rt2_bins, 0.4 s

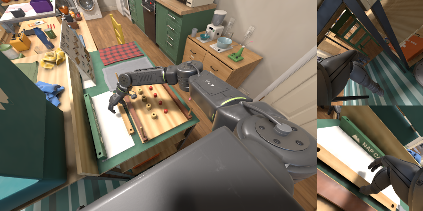R 534 3 875, -1 1 -100, -1 100 1, 53, tips 13 6 105, 20 72 106, 6 72 105, -8 34 55, -18 33 50. L 141 321 716, 0 0 -100, -100 0 0, 81, tips 13 10 103, 18 -89 104, 3 -90 105, -11 -90 102, -24 -88 86. Base. Camera 115 -32 1431, 50 -26 -83, -47 -88 0

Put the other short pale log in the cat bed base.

0 128 128 125 128 128 128 87 128 128 128 128 128 128 128 128 128 128 128 128 128 128 128 128 128 128 128 128 128 0 128 128 128 128 128 128 128 128 128 128 128 128 128 128 128 128 128 128
